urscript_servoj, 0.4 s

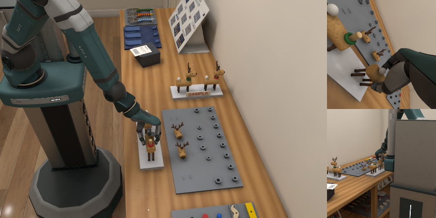R joints -61 32 125 -19 -37, 323 449 919, 41 -1 -91, 2 100 0, 17, tips 15 23 124, 15 67 125, 7 45 63. Torso joints 673. Base. Camera 940 401 1707, -70 11 -71, 13 99 2
servoj([-1.0565, 0.5543, 2.1747, -0.3388, -0.6374])
rq_move(209)
set_thumb([0.015, 0.023, 0.124])
set_index([0.015, 0.067, 0.125])
set_middle([0.007, 0.045, 0.063])
set_torso([0.673])
set_base([0.000, 0.000, 0.0000])

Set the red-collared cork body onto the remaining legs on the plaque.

servoj([-1.0586, 0.5693, 2.1725, -0.3520, -0.6525])
rq_move(250)
set_thumb([0.016, 0.036, 0.121])
set_index([0.017, 0.053, 0.122])
set_base([0.000, 0.000, 0.0002])
